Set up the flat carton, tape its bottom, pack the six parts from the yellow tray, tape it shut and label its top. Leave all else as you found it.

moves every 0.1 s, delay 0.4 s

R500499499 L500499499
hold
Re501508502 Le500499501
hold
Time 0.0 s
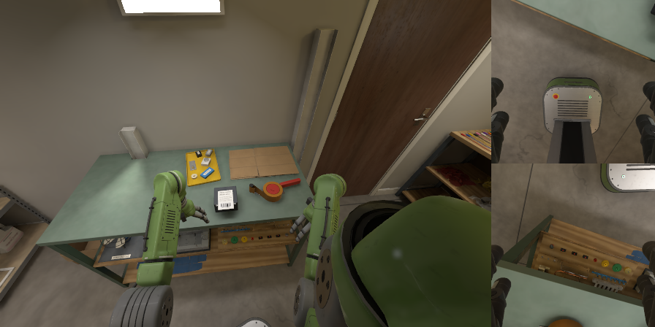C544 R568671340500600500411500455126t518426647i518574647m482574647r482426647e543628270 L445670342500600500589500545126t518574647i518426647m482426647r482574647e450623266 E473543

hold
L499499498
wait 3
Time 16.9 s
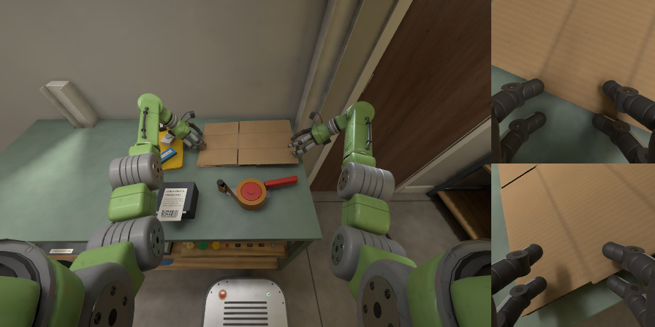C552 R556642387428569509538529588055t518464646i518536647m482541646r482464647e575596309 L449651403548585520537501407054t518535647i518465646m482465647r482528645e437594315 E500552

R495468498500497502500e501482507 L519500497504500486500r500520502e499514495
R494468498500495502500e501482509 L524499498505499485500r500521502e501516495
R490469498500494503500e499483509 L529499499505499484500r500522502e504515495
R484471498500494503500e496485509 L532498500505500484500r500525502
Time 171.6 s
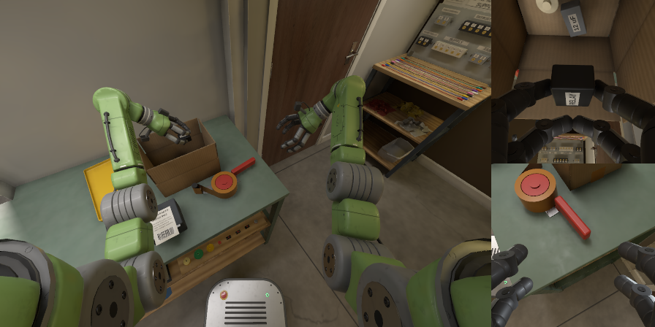C552 R541625379436577497495500600085t519450647i518550646m482550646r482450646e566592307 L444628387555577532449500586030t519522646i518476646m482494641r482507641e434604298 E500552

L508530504
L506523503
L505518501
L503510500
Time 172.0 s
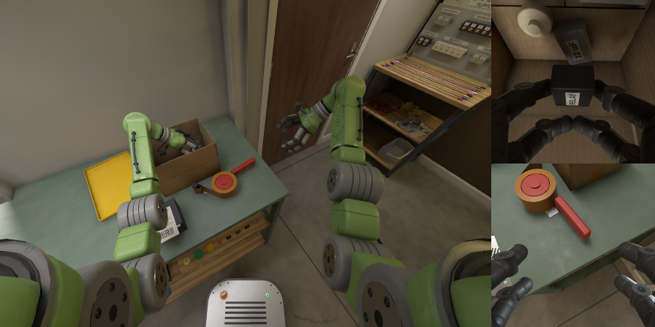C552 R541625379436577497495500600085t519450647i518550646m482550646r482450646e566592307 L450651390556576532449501586030t519522646i518476646m482494641r482507641e437615297 E500552

hold
hold
hold
Lt500489497i500517495m500502499
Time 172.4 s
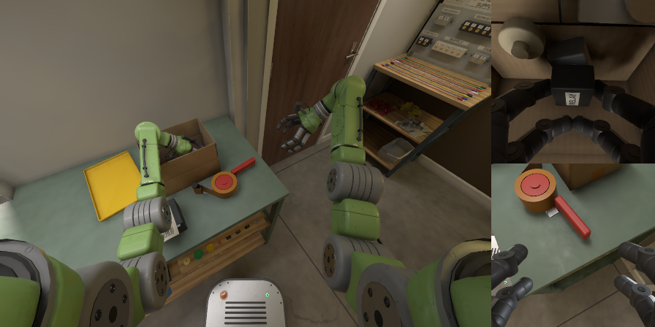C552 R541625379436577497495500600085t519450647i518550646m482550646r482450646e566592307 L452660392555576533449500586030t519522646i518476646m482494641r482507641e439619297 E500552

Lt500496499i500506499m500501500r500499500
Lt500501500i500499500m500499500r500501500
Li500499500
Lt500501500i500498500m500498500r500502500
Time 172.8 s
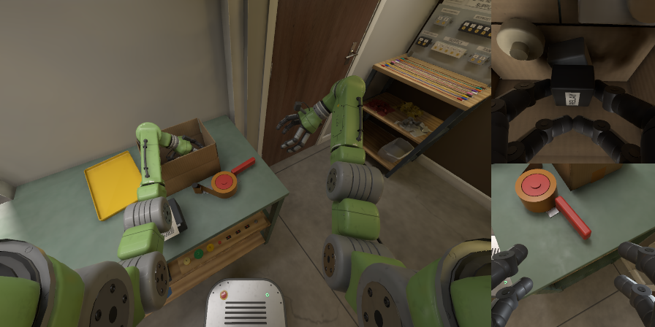C552 R541625380436577497495500600085t519450647i518550646m482550646r482450646e566592307 L452660392555576533449499586030t519522646i518476646m482494641r482507641e439619297 E500552

Lt500502500i500498500m500497500r500503500
Lt500506500i500495500m500491502r500509502
Lt500508500i500493500m500483504r500517504
Lt500505500i500496500m500482504r500517504
Lt500501500i500499500m500486503r500513503
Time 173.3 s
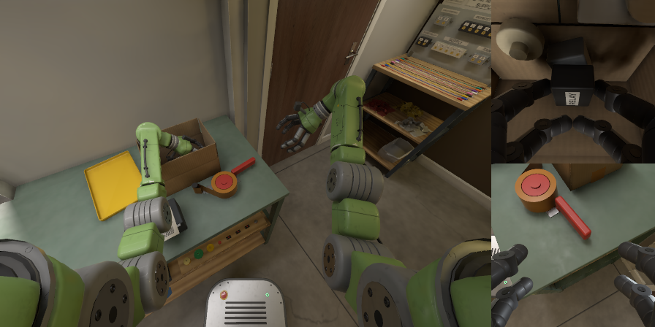C552 R541625380436577497495500600085t519450647i518550646m482550646r482450646e566592307 L452660392555576533449499586035t519525647i518473647m482492641r482508641e439619297 E500552

Lr500508502
Lm500496501
hold
hold
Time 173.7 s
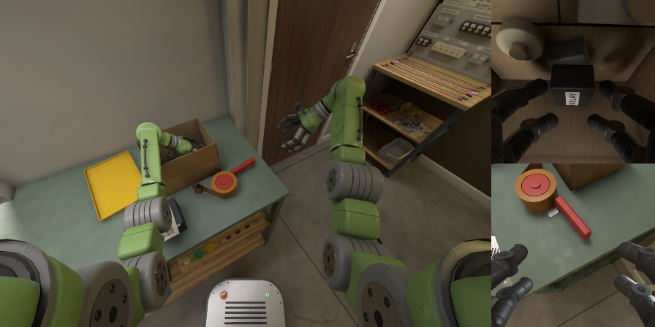C552 R541625380436577497495500600085t519450647i518550646m482550646r482450646e566592307 L452660392555576533449499586048t519532647i518468647m482475645r482525645e439619297 E500552

L500499498r500501500
L498491497
L495480495
L492468494
L490461493
L489454491
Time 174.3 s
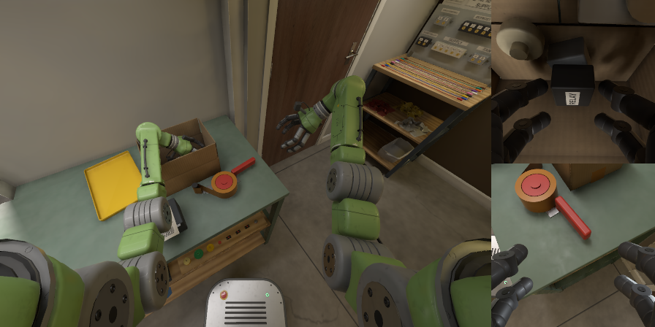C552 R541625380436577497495500600085t519450647i518550646m482550646r482450646e566592307 L452660392555576533449500586047t519531647i518468647m482470647r482530647e439619297 E500552

L487448491
L487446491
L487445491
L486445491
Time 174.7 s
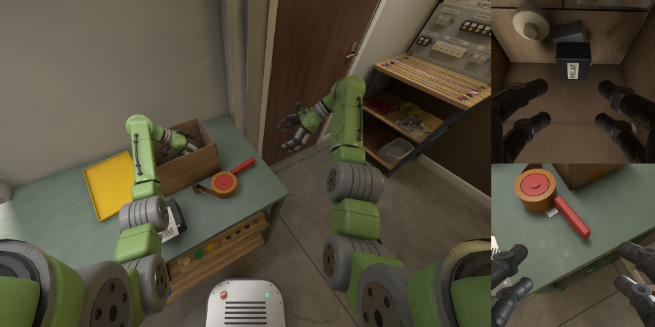C552 R541625379436577497495500600085t519450647i518550646m482550646r482450646e566592306 L449648390555576533449500586047t519531647i518468647m482470647r482531647e437615296 E500552

L487449492
L492468494
hold
hold
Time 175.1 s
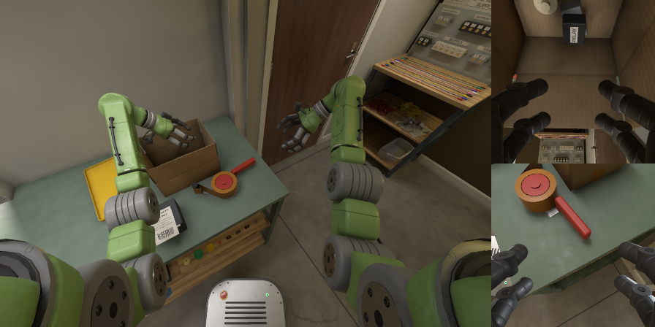C552 R541625379436577497495500600085t519450647i518550646m482550646r482450646e566592307 L443626386555576533448500586047t519531647i518468647m482469647r482531647e434605297 E500552

L501500499
L501499499499499500500t500503500i500498500m500497500r500503500
L500499500491490497500t500508500i500493500m500491500r500508500
L500499501483480495500t500513500i500487500m500486500r500513500
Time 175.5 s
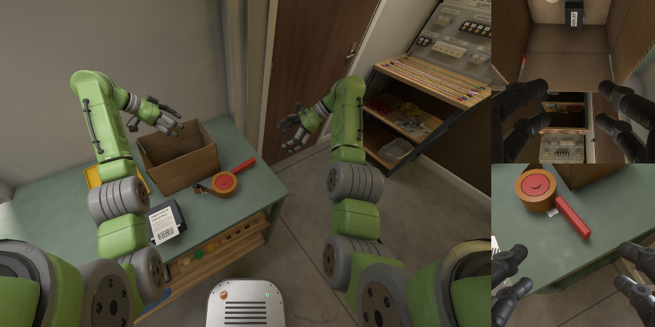C552 R541625379436577497495500600085t519450647i518550646m482550646r482450646e566592307 L440612384555576533449500586047t519531647i518468647m482470647r482531647e432596299 E500552

L500498502480475494500t500516500i500483500m500483500r500517500
L500498503480474494500
L499498503479474493500
L499497503479474493500
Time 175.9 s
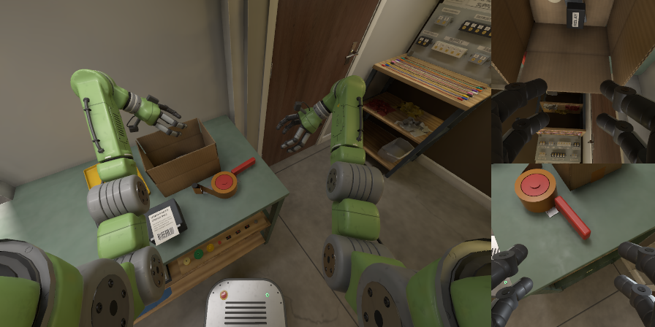C552 R541625379436577497495500600085t519450647i518550646m482550646r482450646e566592307 L440612385555577532444506582052t519534647i518466647m482466647r482534647e432595299 E500552

L500497503480475493500
L500498503479475494500
L499498502479475494500
L499498502480474494500
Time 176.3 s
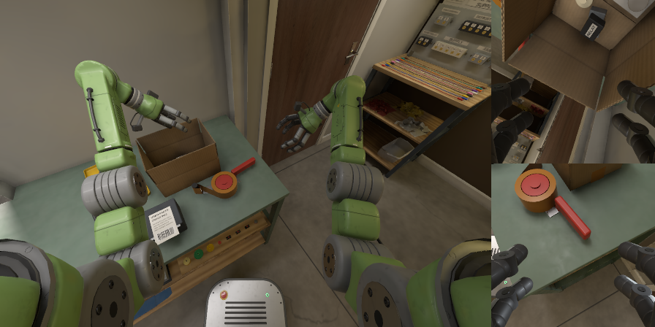C552 R541625379436577497495500600085t519450647i518550646m482550646r482450646e566592307 L439612386551582527420534549083t519550647i518450647m482451647r482550647e433588301 E500552

L499498503480474493500
L499498503479474493500
L499498502479475494500
L499498502480475494500
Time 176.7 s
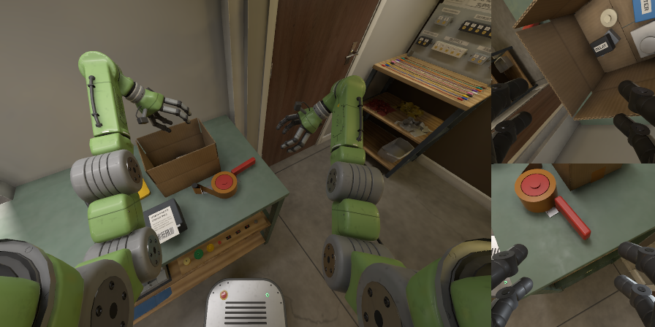C552 R541625379436577497495500600085t519450647i518550646m482550646r482450646e566592307 L439611388550584520414551503084t519550647i518450647m482450647r482550647e433579304 E500552

L499498503480474493500
L499498503479474493500
L499498502479474494500
L499498502480474494500
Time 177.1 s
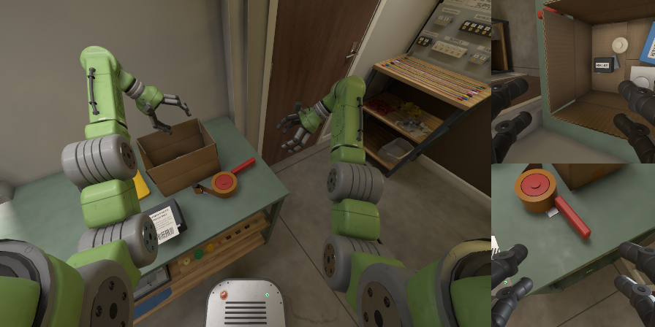C552 R541625379436577497495500600085t519450647i518550646m482550646r482450646e566592307 L439611389552584513427552455084t519550647i518450647m482450647r482550647e431572309 E500552

L499498502480474493500
L499498502479474493500
L499498502479475493500
L499498502481476494500
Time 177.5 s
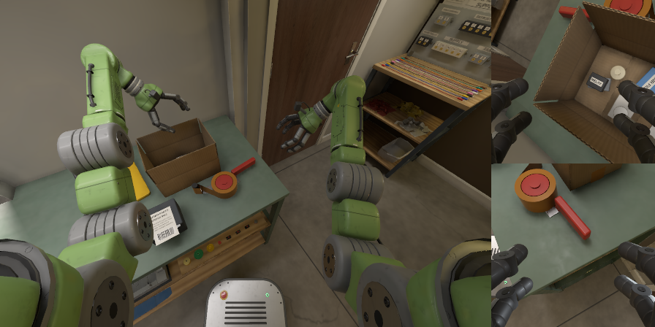C552 R541625379436577497495500600085t519450647i518550646m482550646r482450646e566592306 L438610391556582507457537418084t519550647i518450647m482450647r482550647e429569314 E500552

L500499500489485496500
L501499498496495499500
hold
hold
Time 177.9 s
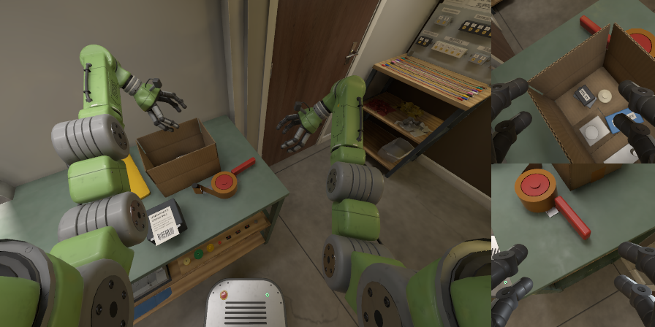C552 R541625379436577497495500600085t519450647i518550646m482550646r482450646e566592306 L438610393562578505495510401084t519550647i518450647m482450647r482550647e426566317 E500552

L501500498501500500500
hold
L500499498 B501499504
B504495515
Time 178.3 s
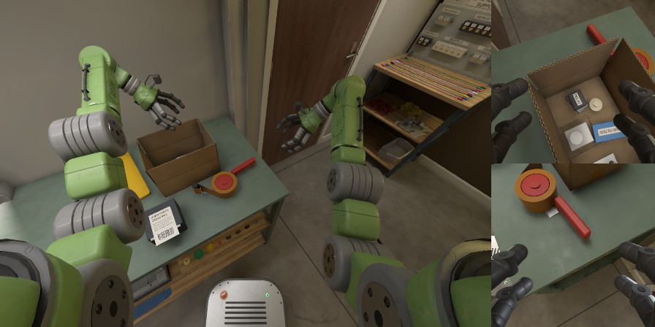C552 R541625379436577497495500600085t519450647i518550646m482550646r482450646e566592306 L438609393564577505509499400084t519550647i518450647m482450647r482550647e426566318 E500552

B508489530
B512484545
B516481557
B518478565
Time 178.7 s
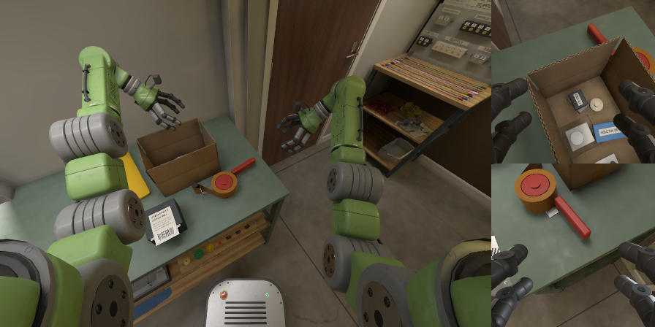C552 R541625379436577497495500600085t519450647i518550646m482550646r482450646e566592307 L438610393564577505509500400084t519550647i518450647m482450647r482550647e425566318 E500552

B519476569
B520476571
B519478568
B516480560
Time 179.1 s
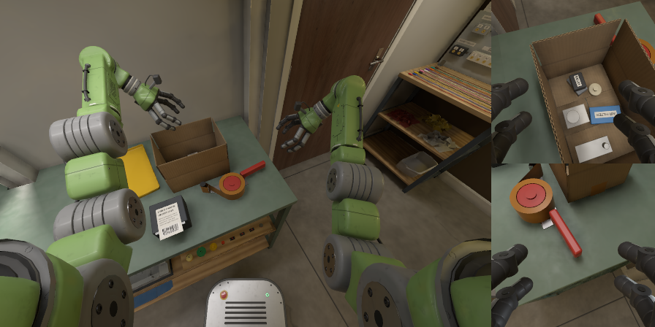C552 R541625380436577497495500600085t519450647i518550646m482550646r482450646e566592307 L438609394564577505509500400084t519550647i518450647m482450647r482550647e426566318 E500552

B513484549
B510488535
B505493520
hold
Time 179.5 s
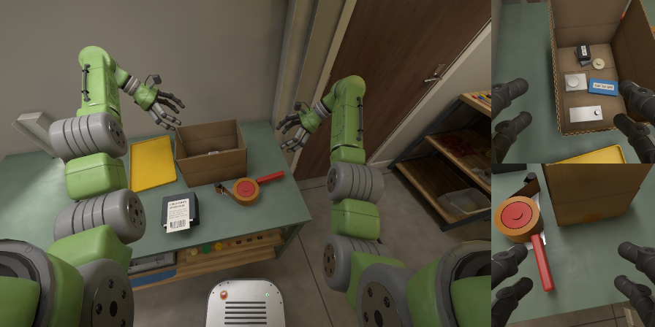C552 R541625379436576497495500600085t519450647i518550646m482550646r482450646e565592306 L437609393564577505509500400084t519550647i518450647m482450647r482550647e425566317 E500552

hold
hold
hold
hold
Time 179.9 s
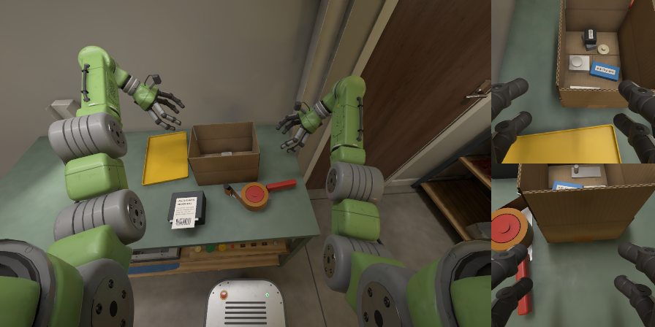C553 R541625379436577497495500600085t519450647i518550646m482550646r482450646e566592306 L437610393564577505509500400084t519550647i518450647m482450647r482550647e425566317 E500552

hold
hold
hold
hold
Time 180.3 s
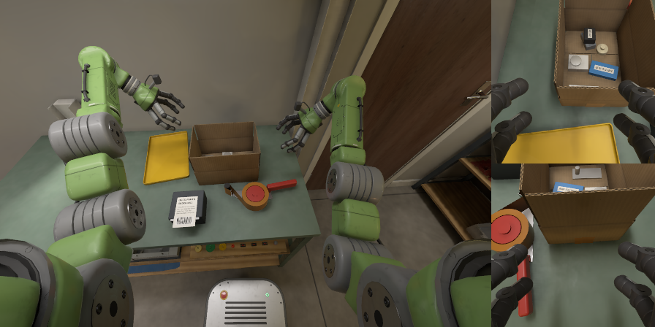C552 R541625379436577497495500600085t519450647i518550646m482550646r482450646e566592307 L438609393564577505509500400084t519550647i518450647m482450647r482550647e426566318 E500552

hold
R500501498 L501501498
R500508499e500508503 L501508498e500509502
R500516499e500516503 L501516498e500517502
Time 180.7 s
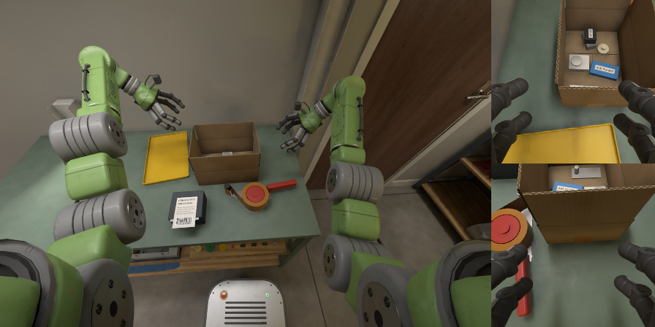C552 R541625379436577497495500600085t519450647i518550646m482550646r482450646e566592306 L438610393564577505509500400084t519550647i518450647m482450647r482550647e425566317 E500552

R501520499e500520502 L501520498e500521502
R501518499e500519502 L501518498e500519502
R500513498e500515502 L501513498e500515502
R500505498
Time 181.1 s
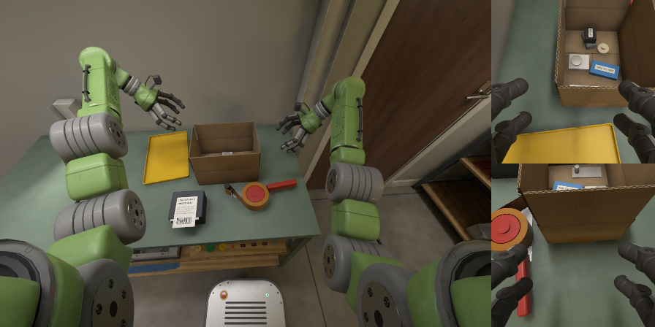C552 R541626379436577497495500600085t519450647i518550646m482550646r482450646e566593307 L438610393564577505509500400084t519550647i518450647m482450647r482550647e425567318 E500552

hold
hold
hold
hold
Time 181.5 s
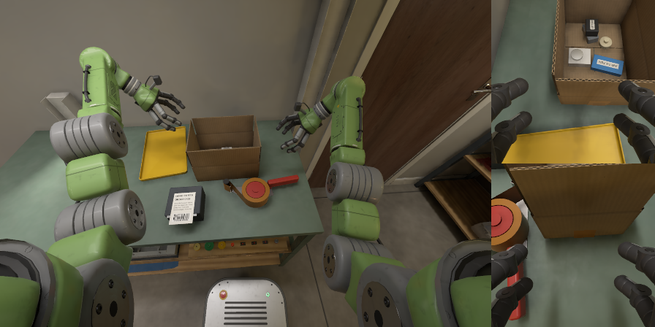C552 R541625379436577497495500600085t519450647i518550646m482550646r482450646e566593306 L438610393564577505509500400084t519550647i518450647m482450647r482550647e425567317 E500552

R485492505500499500500 L502495481
R470483511500498500500 L504493465
R463479512500498500500 L504510462
R464480511500498500500 L504528468
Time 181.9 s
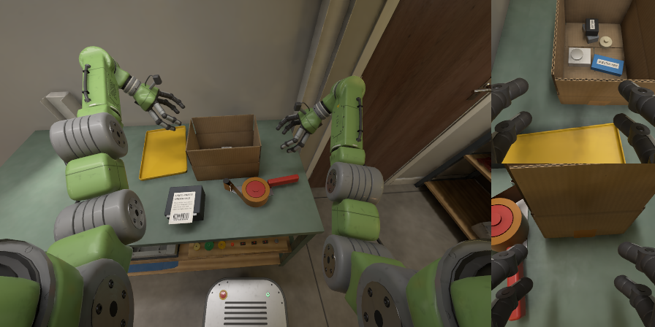C552 R541625379436577497495500600085t519450647i518550646m482550646r482450646e566593307 L438610393564577505509500400084t519550647i518450647m482450647r482550647e425567318 E500552

R477488507 L503525480
L502511493
hold
hold
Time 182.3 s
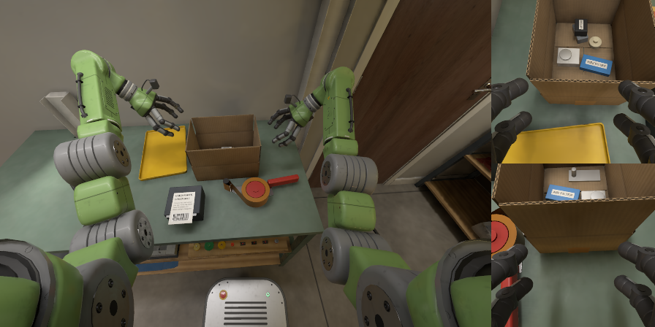C552 R531620383436576495493500600085t519450647i518550646m482550646r482450646e561588311 L439610383563577506509501400084t519550647i518450647m482450647r482550647e428575308 E500552

R501499498
hold
L500499497
R500499497 L500499497
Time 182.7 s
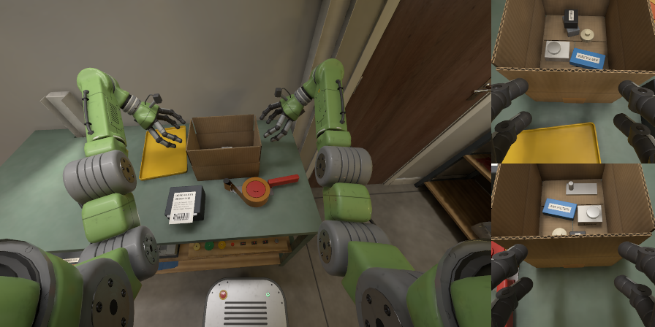C552 R525617386436577494491501600085t519450647i518550646m482550646r482450646e559585314 L439617378564577506509500400084t519550647i518450647m482450647r482550647e429580304 E500552

R500499497
hold
hold
R490499497e500499502 L511499499e505506502
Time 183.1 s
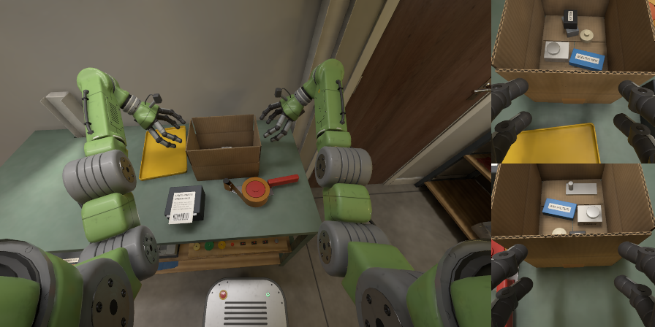C552 R525617386436576494492500600085t519450647i518550646m482550646r482450646e559585314 L439617378564577505509500400084t519550647i518450647m482450647r482550647e429580304 E500552

R480499496e495498501 L521499500e510512501
R478499496 L523499500
R482499496 L519499500
R486499497 L516499500
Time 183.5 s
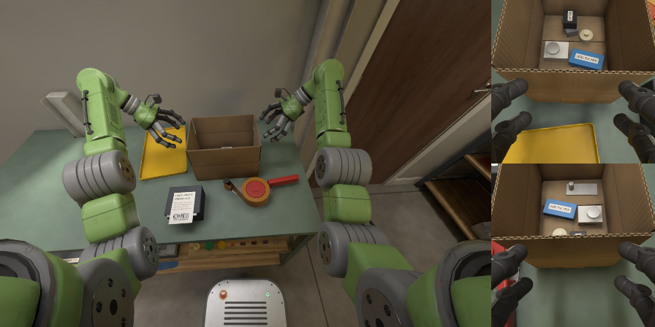C552 R524617385436576494492500600085t519450647i518550646m482550646r482450646e559586313 L440617378564577505509500400084t519550647i518450647m482450647r482550647e429580304 E500552

R489499498 L512498499
R495499498 L507499499
hold
R500499498
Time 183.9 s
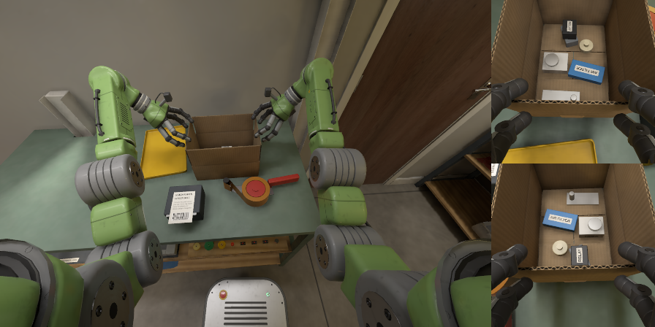C552 R516616384436577494492500600085t519450647i518550646m482550646r482450646e555585312 L449616379564577505509500400084t519550647i518450647m482450647r482550647e433583303 E500552

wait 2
R498499498 L503499498
R496500498r500500501 L505499499
R490501498 L511500499
R484502497 L517502500
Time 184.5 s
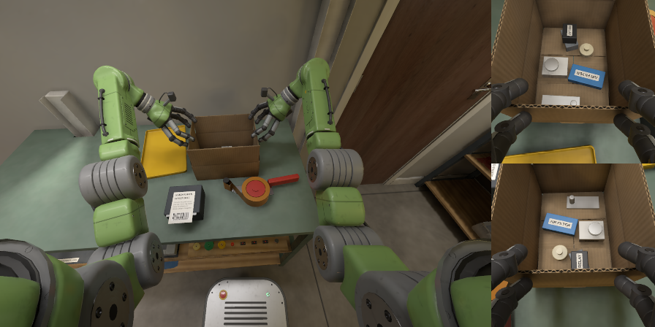C552 R513616384436577494491500600085t519450647i518550646m482550646r482450646e553585312 L451616379564577505509500400084t519550647i518450647m482450647r482551647e435583303 E500552

R480505496 L522504500
R479507496 L524507500
R478511497 L524511501
R478514497 L523515501
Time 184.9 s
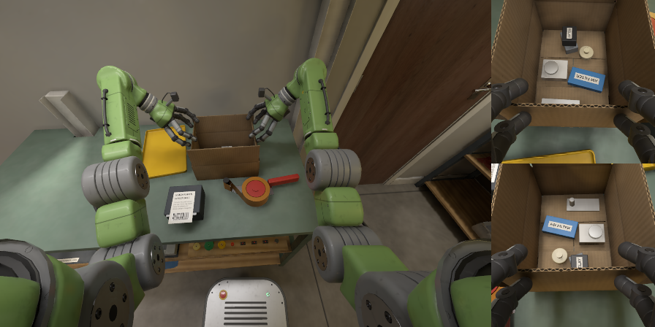C552 R510616384436577494491500600085t519450647i518550646m482550646r482449647e552585312 L454616379564577505509500400084t519550647i518450647m482449647r482551647e436584303 E500552

R480519497 L520519500
R483522497m500501501r500501500 L518522500r500499500
R486525497 L515525500
R490525498 L511526499
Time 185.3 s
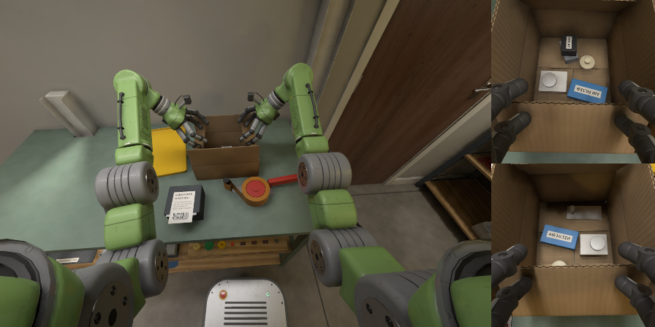C552 R501620383436577494491500600085t519450647i518550646m482550646r482449647e548588312 L463620380564577505509500400084t519550647i518450647m482449647r482551647e440587303 E500552

R495525498r500501499 L506525499
R498522499m500499500 L503522499m500501500
R499514499 L501514499
Rr500499500 L501506499
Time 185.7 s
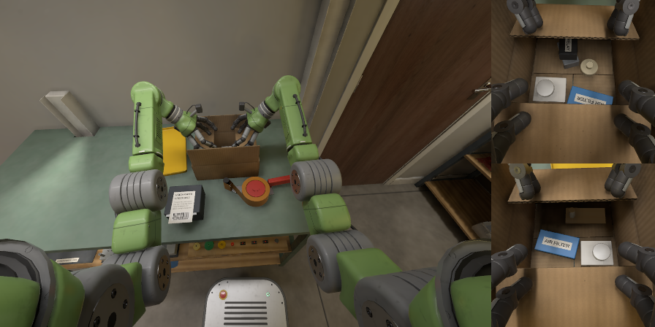C552 R495629383436577494491500600085t519450647i518550646m482551647r482449647e545594311 L470629381564577505509500400084t519550647i518450647m482449647r482550647e443593302 E500552

Lm500501500
R501501498
R502499498t500503500i500497500m500497500r500504500 L498497498t500503500i500497500m500498500r500503500
R506490499t500508500i500491500m500492500r500509500 L490478498t500509500i500492500m500491500r500510500
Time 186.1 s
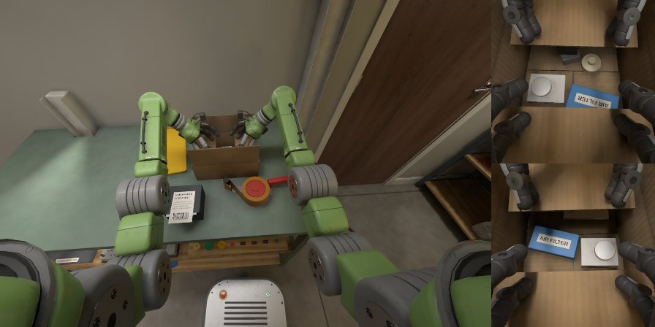C552 R494636383436576495492500600085t519450647i518550646m482551647r482450646e544598310 L471636381564577505509500400084t519550647i518450647m482449646r482551646e444598302 E500552

R510480500t500511500i500488500m500488500r500513500e502493503 L481458498501501501500t500513500i500487500m500483500r500517500e491475507
R511474500t500509500i500488500m500488500r500513500e503495504 L480453499502506503500t500515500i500483499m500477498r500519499e491472512
R511475499t500506500i500488500m500488500r500512500e504483503 L486461500504511506500t499514500i500484499m500484499r500519498e495485511
R511475499499501501500t500507500i500488500m500488500r500512500 L495472503508519510500m500493500r500509500
R511475499499501502500t500511500i500488500m500488500r500512500 L503483506512527514500t500505500r500502501
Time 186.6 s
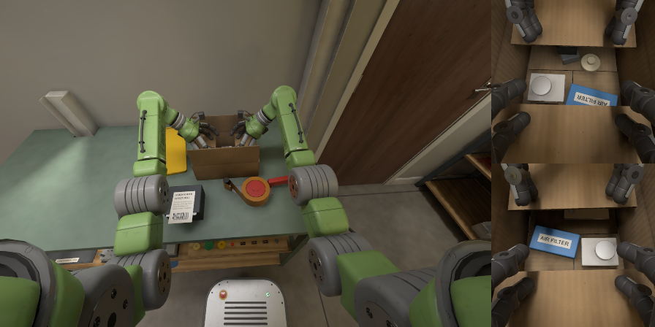C552 R494634383436576495491500600078t519453647i518547646m482549647r482453646e544597310 L469633380564577505509500400091t519554647i518446647m482447647r482554647e443596302 E500552

R511477497499501504500t500512500i500494500m500488500r500505500 L508490506513530516500r500497501
R511475496498502506500t500507500i500495500m500495500r500504500 L510491506514531517500
R512477494497503507500t500505500i500497500m500496500r500503500 L509492506515532517500
R511478492496503509500t500506498i500491498m500492498r500509498 L509492506515532517500
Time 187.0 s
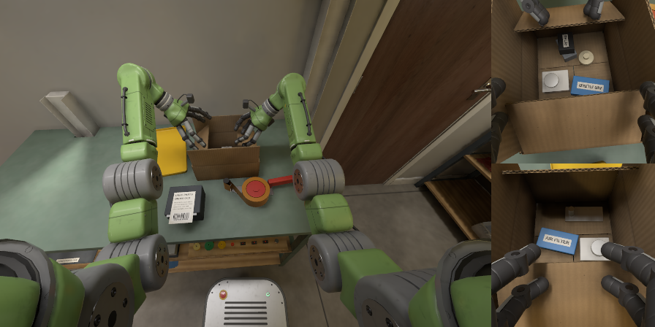C552 R499624383435576495492500600053t519464647i518532647m482535647r482468646e547593310 L463617381558582501492507401126t518572647i518427646m482425646r482577645e441587307 E500552

R510482488496503510500t500502500i500498500m500498500r500501500e511502495 L509492505514531517500
R508485485496503510500t500505499i500493498m500493498r500506498e510511493 L508492504514531517500e520493498
R507488482496503510500t500499501i500503501m500502501r500497501e509513489 L508493504514532517500e519497494
R506490480497504510500i500503501e508509484 L509493506514531516500e518505495
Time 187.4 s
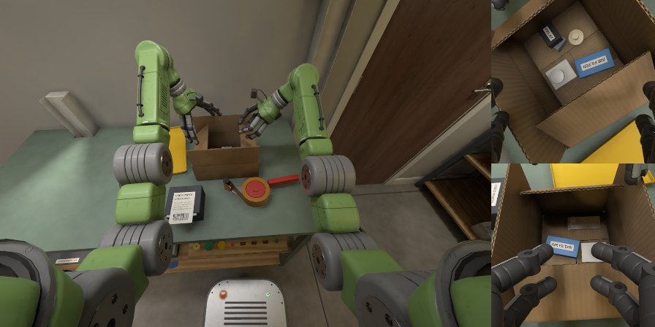C552 R503614382430571495496502600034t519475647i518525646m482525647r482476646e550588309 L465614384536593497445519419126t519574647i518426646m482426647r482574647e448581313 E500552

R505494477497503509500e506511480 L512495511511527514500e517504502
R504496475497503508500 L515497517506522511500e517495511
R503498478497502506500 L517500522500513506500
R502499483498501504500 L519502524496505502500
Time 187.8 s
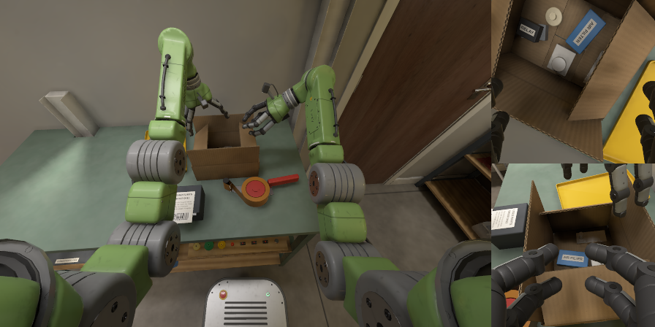C552 R507607376420559495500508600024t519480646i518519645m482519646r482481645e554591304 L468610387512599507410513458126t519574647i518426646m482426647r482574647e457579312 E500552

R501500485499501504500 L519503525494502500500
R501500482498501504500 L515507519495501499500
R502499476498502505500 L507516508496500499500
R502498471498502506500 L501524500497500499500
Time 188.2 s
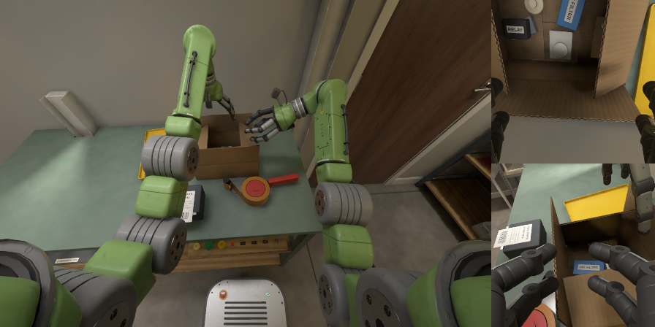C552 R508604367413550498504512599029t519477647i518523647m482522647r482477646e556596295 L474609395499599514401501490126t519574647i518426646m482426647r482574646e464576316 E500552

R502498470498502507500 L498527498
R502501475498502506500 L498529499
R501508484 L499533500
R500515493 L499532501
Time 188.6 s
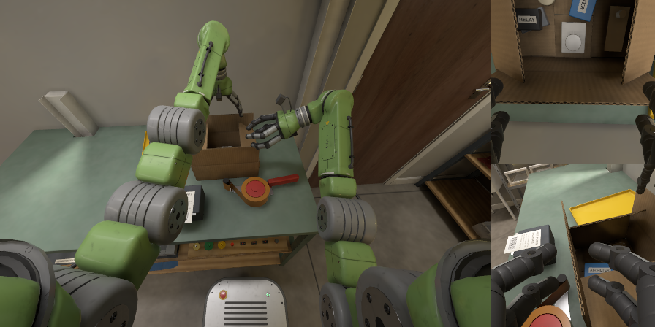C552 R509604359410544499506514599029t519477647i518523647m482522647r482477646e557600285 L480613403499600505400500492126t519574647i518426646m482426647r482574646e467567325 E500552

R500522498 L499530501
R499524501 L499526501i500501501
R499520503 L499523499
R499513503 L499518498t499500500i500501501
